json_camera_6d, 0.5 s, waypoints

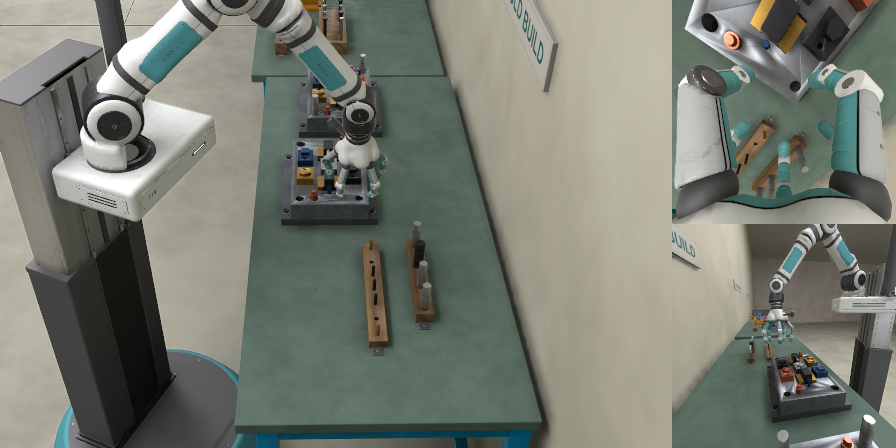R 49 -109 1943, -2 63 78, 96 23 -16, 101, tips 0 -63 147, 53 -17 147, 33 46 147, -33 46 147, -53 -17 147. Base. Camera 2164, 1 -77 -64
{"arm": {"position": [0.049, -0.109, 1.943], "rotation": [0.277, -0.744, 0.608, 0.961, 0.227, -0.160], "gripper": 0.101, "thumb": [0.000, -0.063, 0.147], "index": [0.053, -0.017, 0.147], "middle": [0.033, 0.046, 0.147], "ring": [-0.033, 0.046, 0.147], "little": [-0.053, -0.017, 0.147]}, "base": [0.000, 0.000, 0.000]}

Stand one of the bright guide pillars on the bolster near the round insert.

{"arm": {"position": [0.095, -0.088, 1.920], "rotation": [0.261, -0.700, 0.665, 0.965, 0.202, -0.165], "gripper": 0.062, "thumb": [0.000, -0.045, 0.147], "index": [0.033, -0.010, 0.147], "middle": [0.020, 0.028, 0.147], "ring": [-0.020, 0.028, 0.147], "little": [-0.032, -0.010, 0.147]}, "base": [0.000, 0.000, 0.000]}
